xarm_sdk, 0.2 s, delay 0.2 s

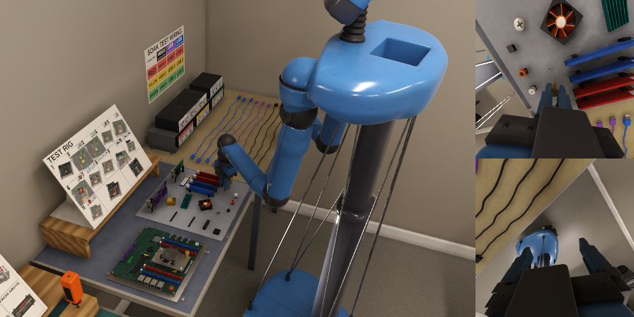R 360 -411 95, 0 0 -100, -29 -96 0, 94. L 420 86 47, 0 0 -100, 96 -27 0, 13. Base. Camera -344 1247 1178, 42 -70 -58, -83 -55 5
right.set_servo_cartesian([360.0, -411.2, 95.3, -179.8, -0.1, -17.0])
right.set_gripper_position(850)
left.set_servo_cartesian([419.5, 85.7, 46.9, 179.8, 0.1, 74.4])
left.set_gripper_position(120)
base.move(0.0, 0.0, 0.0)

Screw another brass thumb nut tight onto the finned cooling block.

right.set_servo_cartesian([359.8, -411.1, 95.4, -179.8, -0.1, -17.0])
left.set_servo_cartesian([414.3, 176.1, 72.0, 179.9, 0.1, 99.9])
left.set_gripper_position(2)
base.move(0.0, -0.1, 0.0)
